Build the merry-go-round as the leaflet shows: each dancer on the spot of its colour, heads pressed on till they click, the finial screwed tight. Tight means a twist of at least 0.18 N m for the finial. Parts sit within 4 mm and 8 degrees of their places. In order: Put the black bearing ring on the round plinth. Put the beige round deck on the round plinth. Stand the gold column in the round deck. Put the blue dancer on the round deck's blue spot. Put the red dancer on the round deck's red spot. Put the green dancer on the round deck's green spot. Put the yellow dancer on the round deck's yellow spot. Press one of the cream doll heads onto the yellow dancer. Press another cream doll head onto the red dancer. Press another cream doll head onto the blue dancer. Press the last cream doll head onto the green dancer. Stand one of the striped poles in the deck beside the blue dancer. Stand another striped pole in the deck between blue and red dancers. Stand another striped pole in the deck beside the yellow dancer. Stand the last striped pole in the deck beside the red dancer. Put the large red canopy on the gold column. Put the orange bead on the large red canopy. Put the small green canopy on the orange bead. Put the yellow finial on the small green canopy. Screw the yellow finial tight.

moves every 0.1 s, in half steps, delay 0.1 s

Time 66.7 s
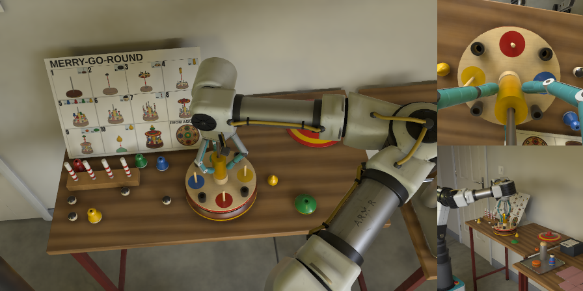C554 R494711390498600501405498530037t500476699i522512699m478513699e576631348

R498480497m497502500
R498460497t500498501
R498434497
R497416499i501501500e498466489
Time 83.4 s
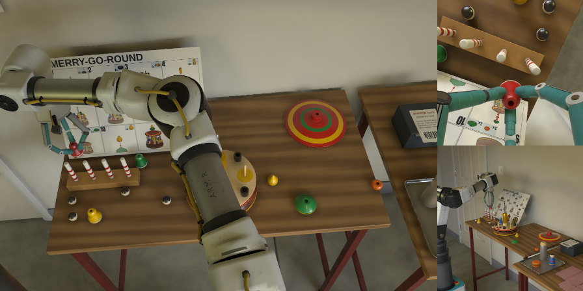C554 R397712407499600501400499507014t500488699i511507699m487508699e480634368

R608398462499478498500
R619412460499478498500
R626422458499478498500
R632436454499478498500e636466496
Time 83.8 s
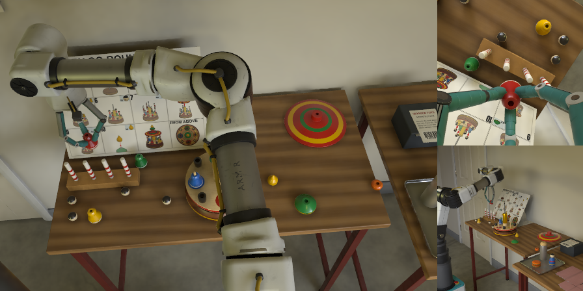C554 R414696401499600501400500495014t500488699i511507699m487508699e499623370

R635446452499478498500e641472489
R638458453499478498500e638480483
R639466452497480499500e639490478
R641476451497478499500e642500471
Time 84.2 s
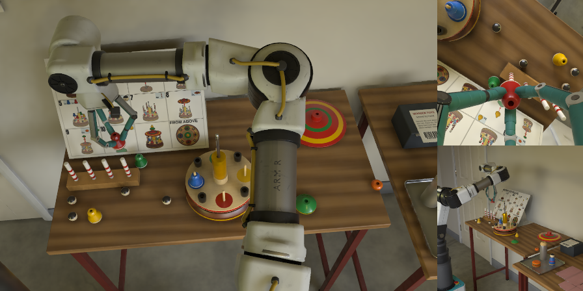C554 R436688394499600501402500483014t500488699i511507699m487508699e522617368

R644484452499478498500e644506463
R645494449499478498500e643514457
R643504450498478497500
R641514451498478497500
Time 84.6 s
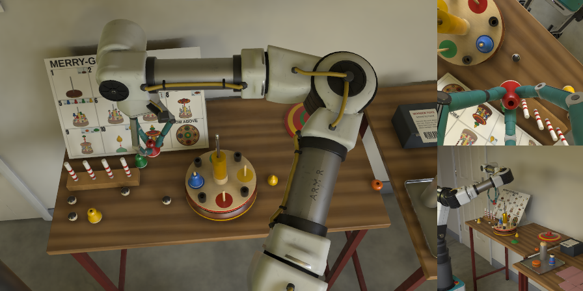C554 R458686386499600501404499471014t500488699i511507699m487508699e545617362

R639524452499478498500
R638538453499480498500
R632552454499480498500e622554427
R616570459499480498500
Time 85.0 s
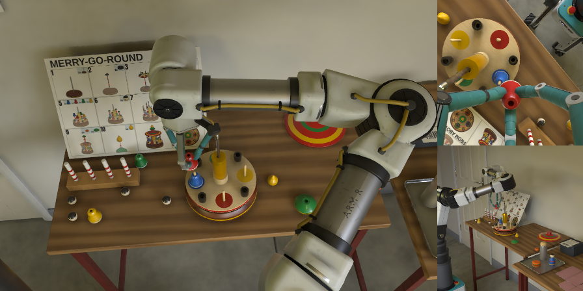C554 R481690379499600501408500460014t500488699i511507699m487508699e566624353

R594584466499480498500
R563582476499482498500
R537570484499486498500
R516544492
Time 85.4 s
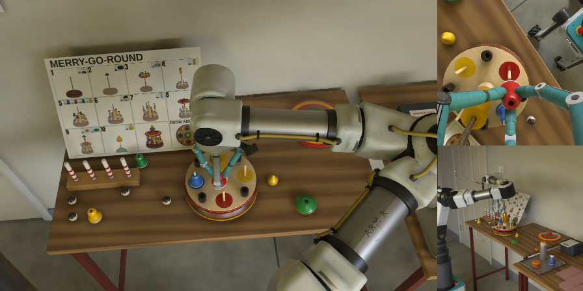C554 R495703374500600500413500451014t500488699i511507699m487508699e580633344

R506524494
hold
hold
hold
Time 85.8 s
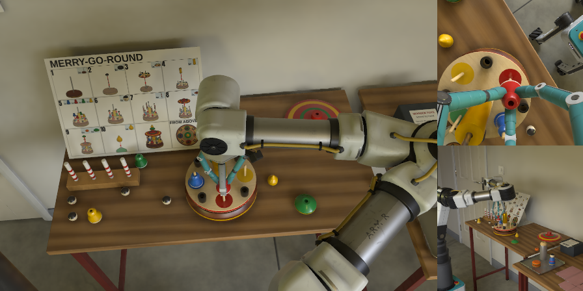C554 R497707373500600500414500449014t500488699i511507699m487508699e582636342

hold
Ri484492494m515490494
R497502499
R497506499499500498500
R497510499
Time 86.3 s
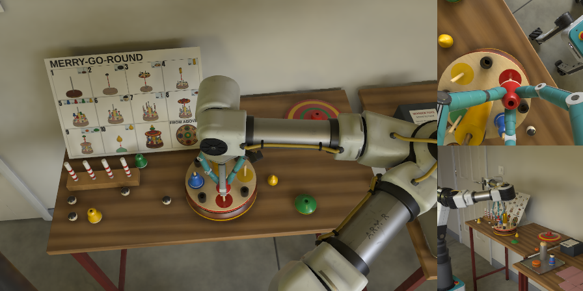C554 R497708373500600500414500449014t500488699i511507699m487507699e582636342

R497512499
R497512499
R497512499
R499512498
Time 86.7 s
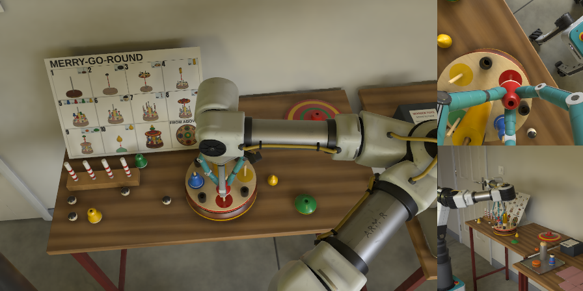C554 R497710374501600499414500449014t500488699i511507699m487507699e582637343

R499512498
R499512498
R498512497t500511497i484491494m516491494
R498514497
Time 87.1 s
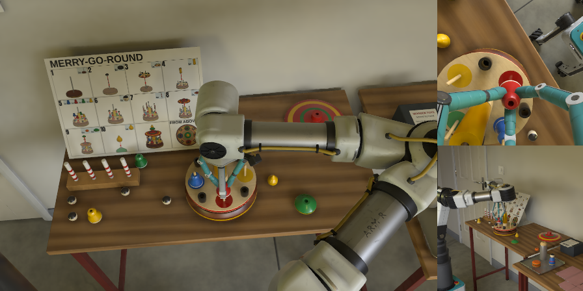C554 R497712374501600499414500449014t500488699i511507699m487507699e582638343

R498514497
R499514498
R499512498
R499512498e502500496
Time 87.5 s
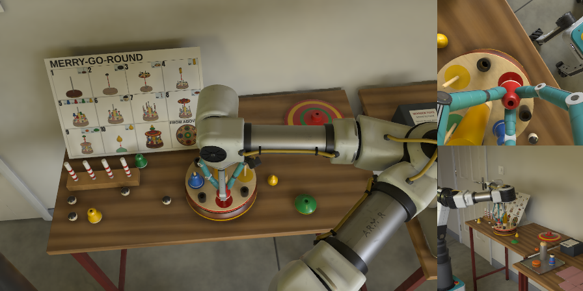C554 R497714374501600499414500449014t500488699i511507699m487507699e582639344

R498512497e502500496
R498512497
R498514497
R499514498
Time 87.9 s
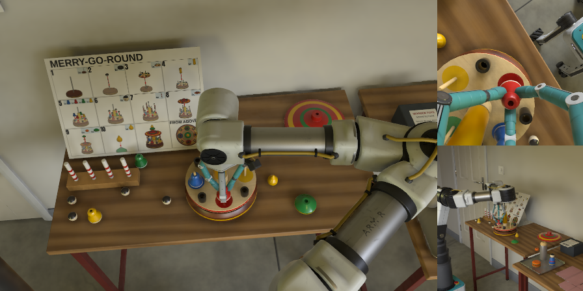C554 R497717374501600499414500449014t500488699i511507699m487508699e582639344

R499514498
R499512498
R499512498
R499512498
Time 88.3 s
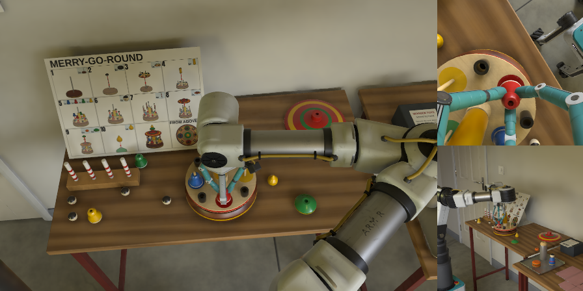C554 R497719374501600499414500449014t500488699i511507699m487508699e582640344

R498512497
R498512497
R499512498
hold
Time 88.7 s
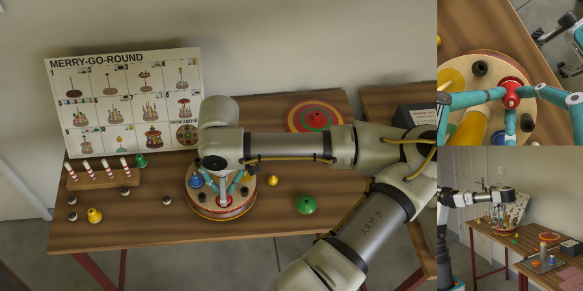C554 R497722374501600499414500449014t500488699i511507699m487508699e582641344

R499504498
hold
hold
hold
Rt500505498i492495497m508495497
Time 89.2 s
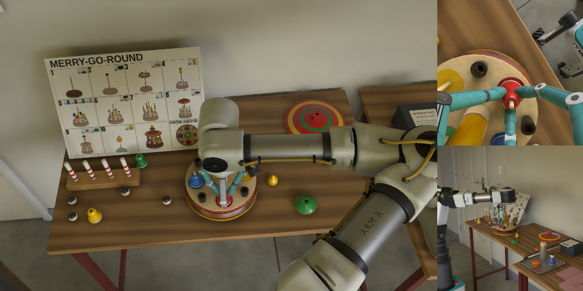C554 R497723374501600499414500449015t500488699i512507700m487508699e582642344

R498496497t500499500i500500501m500500501
Ri501501500m499500500
Rt500499500i501501500m499501500
Rt500498500i501501499m499501499
Rt500497500i502501500m498501500
Rt500491500i507504500m493504500
R497494499t500491500i508504500m493504500
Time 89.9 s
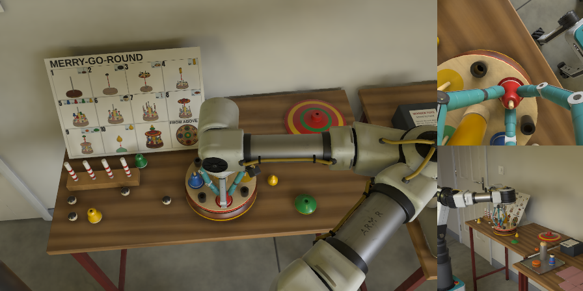C554 R497723374501600499414500449020t500484700i514509699m485509699e582642344

R497478499m496502500
R494458499500498500500
R481440493500494500500
R459430487500490500500
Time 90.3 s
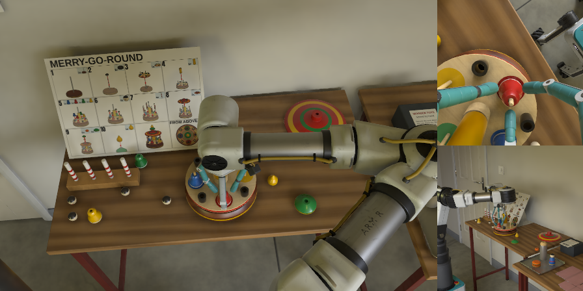C554 R496720374501600499414500449037t500475700i521513700m479513699e582641344

R426430482500486500500e447454540
R393436479500482500500
R370446484500480500500
R355458490500478500500
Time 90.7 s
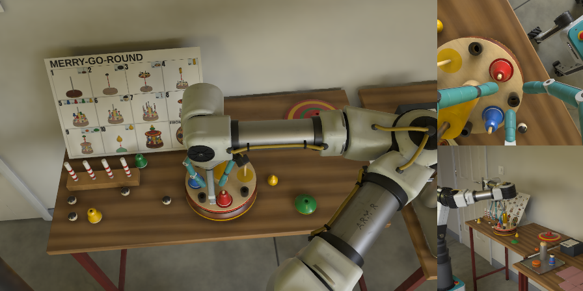C554 R488710372501600499418500443037t500475700i522513700m479512699e575634349

R350470505500478500500e372466574
R351480521500478500500e368478567
R357490546501478502500e370486556
R367498566501478502500
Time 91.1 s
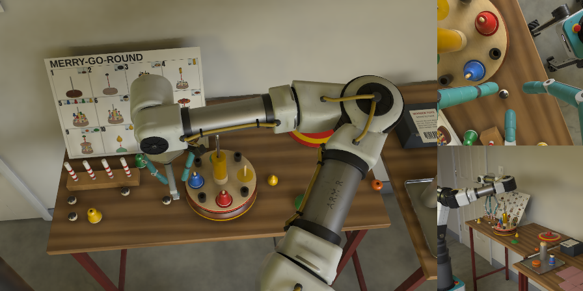C554 R465705373501600499425500434037t500475700i522513700m479512699e555628362

R382508587501478502500
R397516603501478502500
R414528616501478502500e407532529
R428538624501478502500e416538524
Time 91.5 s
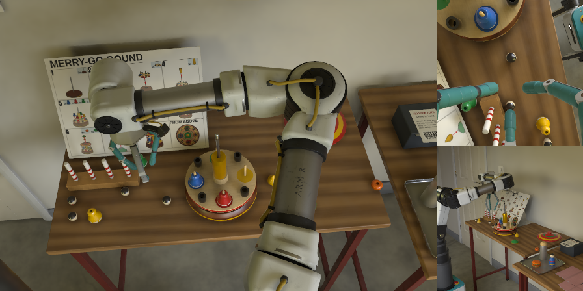C554 R446706385501600499434500425037t500475700i522513700m479512699e535629369

R444552623504478502500e425546520
R458564615504480502500e435550516
R475578588504482502500
R486584558503484501500
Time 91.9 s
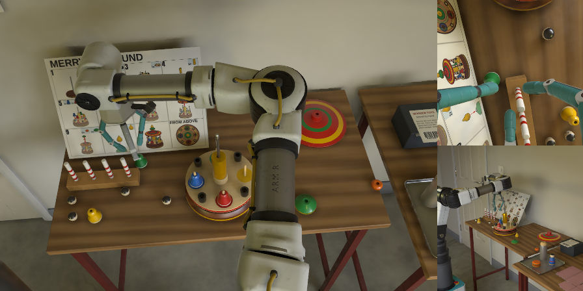C554 R436713405501600499443499418037t500475700i522513700m479512699e521635373

R494580529503486501500
R497568511503488501500
R499546503
hold
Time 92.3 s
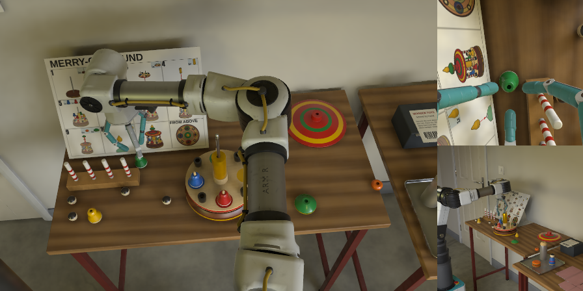C554 R434726412500600499450499414037t500475700i522513700m479512699e517643375

hold
hold
hold
hold
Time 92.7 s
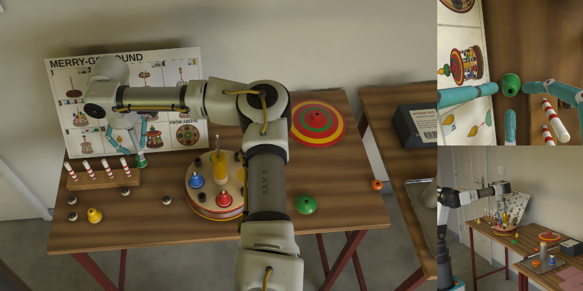C554 R434729413500600500451500413037t500475700i522513700m479512699e518645375

R499508498
R499520498
R499534498
R499542498e496518500
R500538496
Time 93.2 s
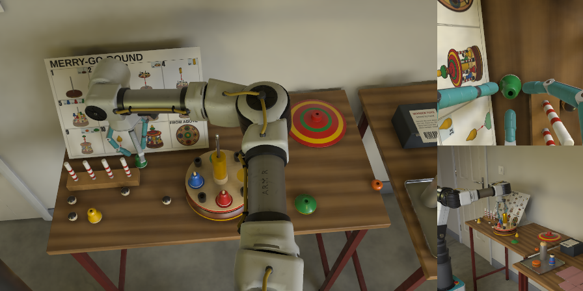C554 R434731413500600500451500413037t500475700i522513700m479512699e518646375

R498528497
R498516497
R499508498
hold
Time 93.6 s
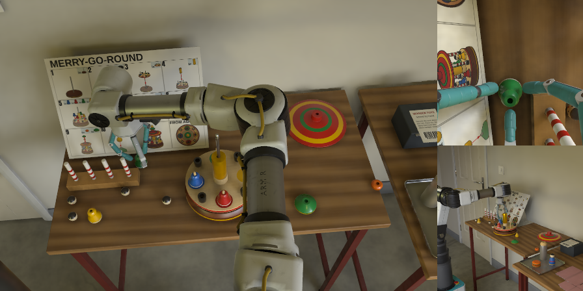C554 R434737413500600500451500413037t500475700i522513700m479512699e517648375

hold
hold
Rt500506500i495497500m504497500
Rt500512500i490494500m509495500
Rt500512500i490494500m510494500
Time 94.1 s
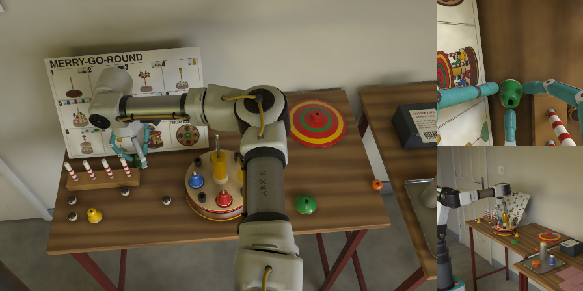C554 R434737413500600500451500413034t500477700i520512700m480512699e517648375

Rt500503499i497498499m503498499
Rt500506498i492495497m508495497
Rt500511495i486492494m514492494
R499490498t500512496i485491494m515492495
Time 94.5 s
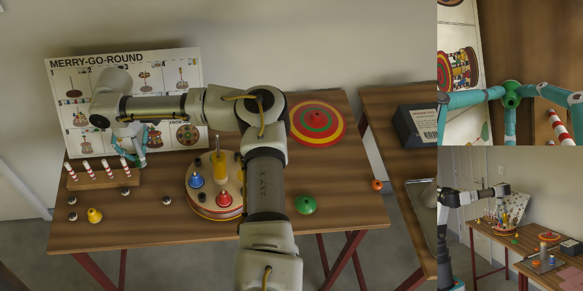C554 R434737413500600500451500413016t500486699i513508699m487507699e517648375

R501476497
R509452504500496500500i485491494m514491495
R526426512500494500500
R553408521500492500500i485492494
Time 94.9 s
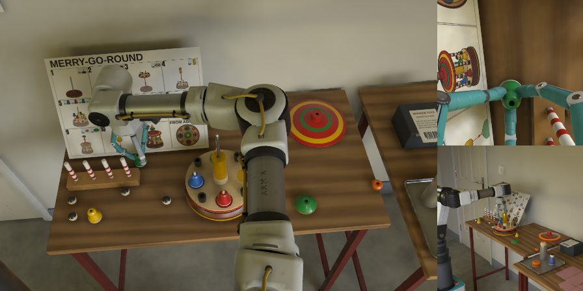C554 R435735413500600500452500413014t500488698i512507699m488507699e518647375

R577402530500490500500e564456489
R602406532500488500500e578454485
R616414528499488498500
R627422516499488498500
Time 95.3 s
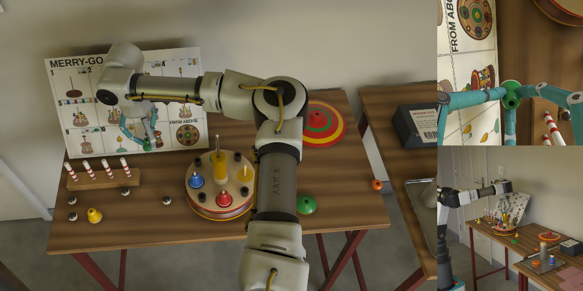C554 R445721417499600500456500410014t500488698i512507699m488507699e527640373

R633430503499488498500
R637440486500488500500e619482460
R637450467500488500500e621482452
R632462452499488498500
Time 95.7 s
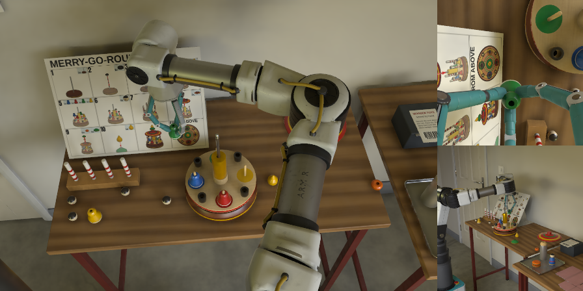C554 R466710419500600500462500408014t500488698i512507699m488507699e543636368

R624474438499488498500
R602490437499490498500
R574506448499492498500
R545514466499494498500
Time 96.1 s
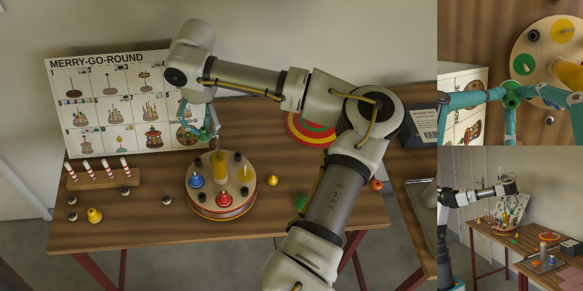C554 R486705411500600500468500405014t500488698i512507699m488507699e562635359

R521512480
hold
Rt500509497i485492494m515492494
hold
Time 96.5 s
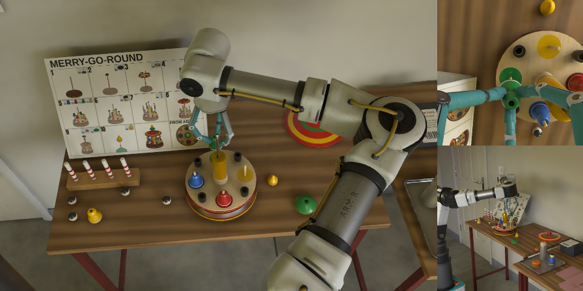C554 R491707406500600500470500404014t500488698i512507699m488507699e568636356

hold
R499500498
R500504500
R500508500498500501500
R500510500
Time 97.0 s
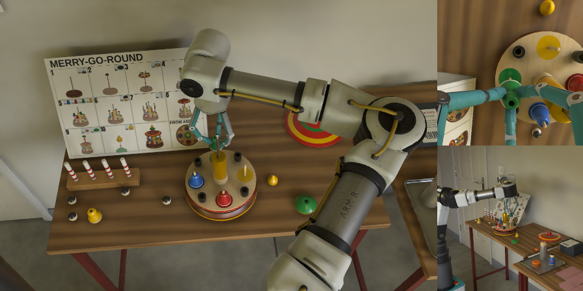C554 R492708406500600500470500404014t500488698i512507699m488507699e568637356

R500512500
R499512498
R499514498
R499514498
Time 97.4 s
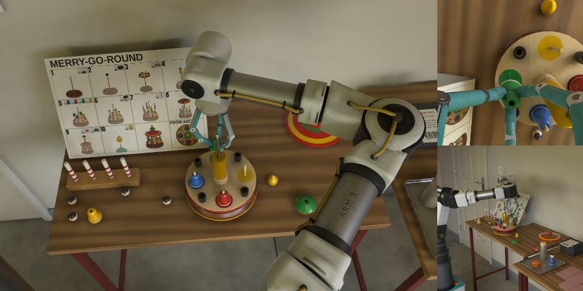C554 R492710407500600499470499404014t500488698i512507699m488507699e568638356

R498514497
R498512497
R498512497
R499512498
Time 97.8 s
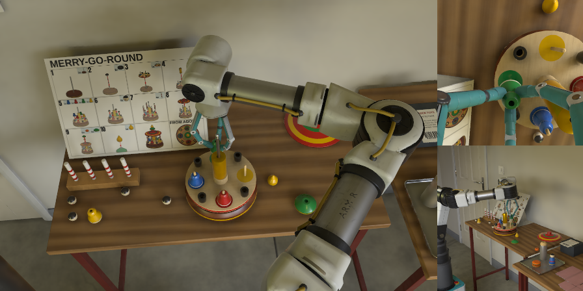C554 R492713407500600499470499404014t500488698i512507699m488507699e568639356

R499512498
R499512498
R498514497
R498514497i484493494m515491493e498500501
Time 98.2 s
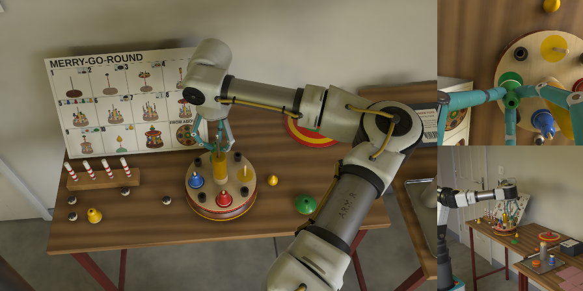C554 R492715407500600499470499404014t500488698i512507699m488507699e568640356

R498514497e498500501
R497512499e500500500
R499512498e500506500
R499512498e501512502
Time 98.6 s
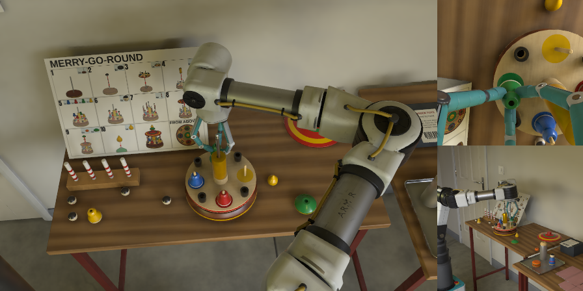C554 R492717407500600499470499404014t500488698i512507699m488507698e568640356

R498512497e501512502
R498514497e501512502
R499512498500500500500
R498512497
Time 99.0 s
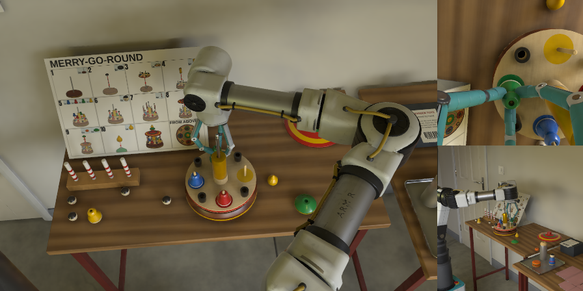C554 R492720407500600499470499404014t500488698i512507699m488507698e568641356

R499512498
R497512499
R499510498
hold
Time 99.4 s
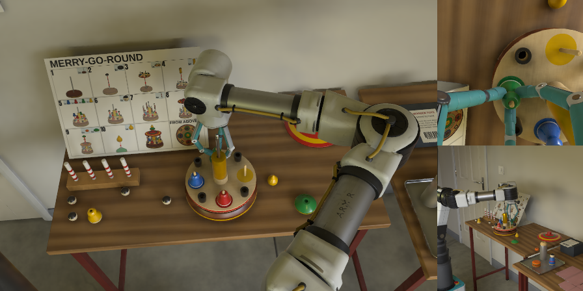C554 R492722407500600499470499404014t500488698i512507699m488507698e568642357

hold
hold
hold
R498496497t500504499i492496497m508495497
Rt500501500i500500501m500500501
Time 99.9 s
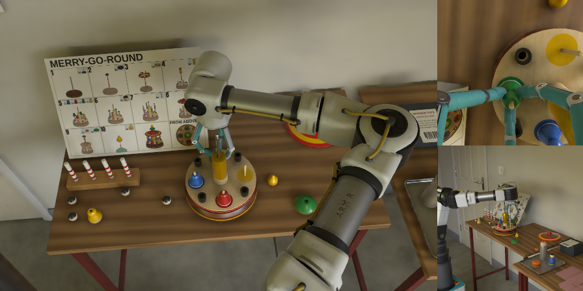C554 R492723407500600499470499404014t500488698i512507699m488507698e568643357

Rt500499500i501501500m499501500
Rt500499500i501501500m499501500
Rt500498499i501501499m499501499
Rt500497500i502501500m498501500
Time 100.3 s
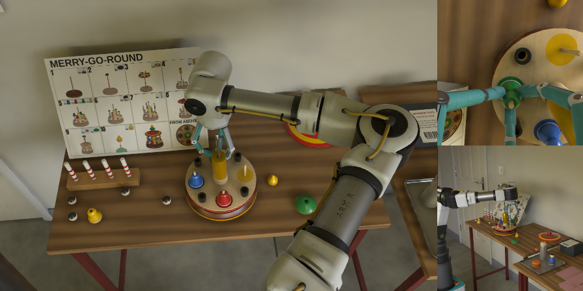C554 R492723407500600499470499404018t500486699i514508699m486508699e568643357

Rt500491500i507504500m493504500
R499494498t500491501
R499478498i505502500
R494458499
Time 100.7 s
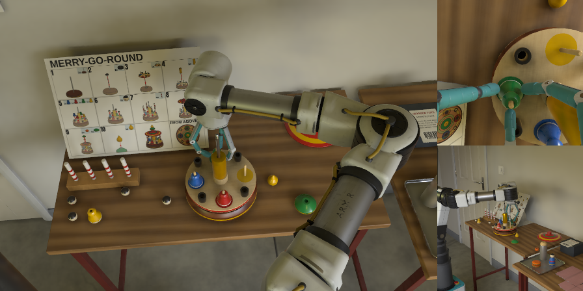C554 R492723407500600499470499404035t500477699i520512699m479512699e568643357

R482440502
R462428507500498500500
R430428512e443466530
R398432518500496500500t500499500e417460541
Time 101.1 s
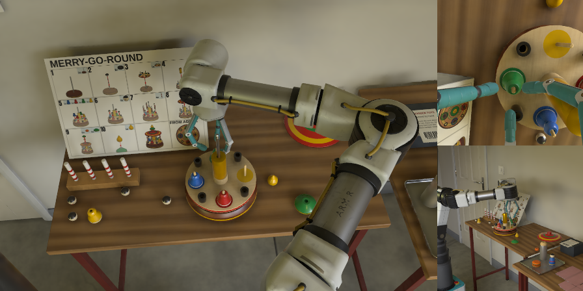C554 R489714407499600499471499404036t500476699i521512699m479513699e567640357

R374444516
R360454513502496499500
R354466503502496499500
R351474491502496499500e380482538
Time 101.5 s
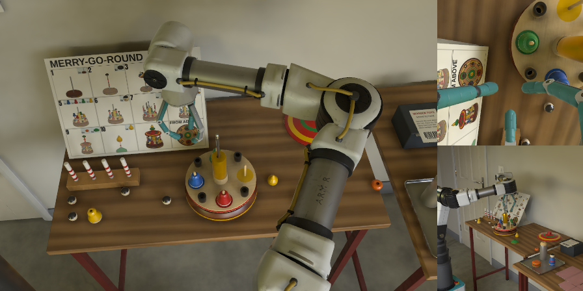C554 R470706411500600499473499404037t500475699i521512699m479513699e552634365

R352484476e383488532
R355492462501496502500e386488525
R360500448501496502500
R365506433501496502500
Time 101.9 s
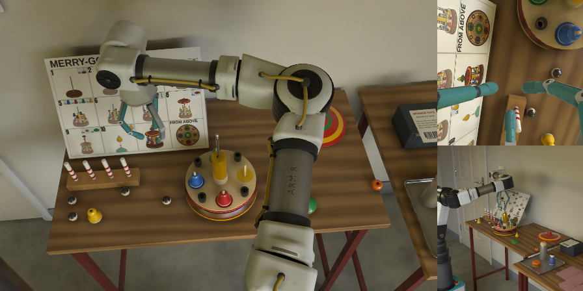C554 R447704408500600499475499403037t500475699i521512699m479513699e533631371

R374514420501496502500
R382522408503496501500e415506507
R393532399500496500500e420508504
R402540391500496500500e426506501
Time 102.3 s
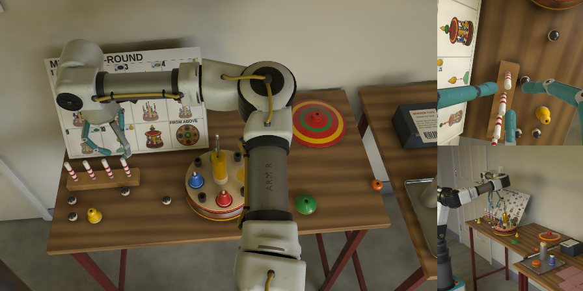C554 R427706396500600500477500403037t500475699i521512699m479513699e517631373

R415552388500496500500
R425562386501496502500
R439576397501496502500
R452586410
